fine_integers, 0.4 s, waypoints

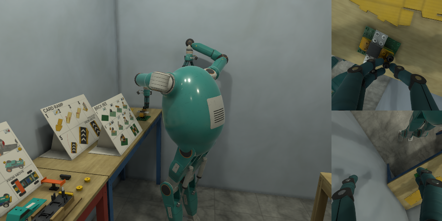R 294 -414 380, 0 1 -100, 0 100 1, 126, tips 0 -75 146, 12 74 147, -12 74 147. L 510 -124 92, -2 6 -100, 75 -66 -6, 8, tips 0 13 146, 12 -14 147, -12 -10 146. Base. Camera -854 1237 568, 62 -74 -26, -76 -65 2
29384,-41366,38017,10,-31398,-170,12610,0,-7489,14559,1152,7363,14674,-1151,7363,14674,50993,-12389,9209,-28011,-12714,-164,788,0,1305,14576,1151,-1396,14687,-1152,-990,14603,0,0,0

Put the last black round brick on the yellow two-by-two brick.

29415,-41420,37995,8,-31399,-176,12610,0,-7487,14559,1151,7360,14675,-1152,7360,14675,50995,-12401,8704,-27834,-12632,113,499,0,1176,14538,1152,-1110,14633,-1151,-1006,14600,-6,-5,0
